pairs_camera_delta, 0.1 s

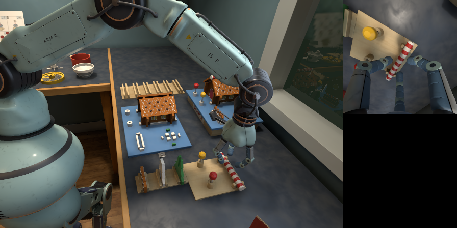R 182 138 633, -6 81 59, 96 -10 24, 38, tips 0 -27 147, 23 13 146, -24 13 147. Base. Camera 532, 5 -81 -58

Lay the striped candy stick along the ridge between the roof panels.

position x=+11 y=+14 z=-4 rotation rx=-0.2 ry=-0.2 rz=-0.8 grip=+1 thumb thumb_x=+0 thumb_y=+0 thumb_z=+0 index index_x=-1 index_y=-1 index_z=+0 middle middle_x=+1 middle_y=+1 middle_z=+0 | base forward=+0 left=+0 turn_left=+0.0
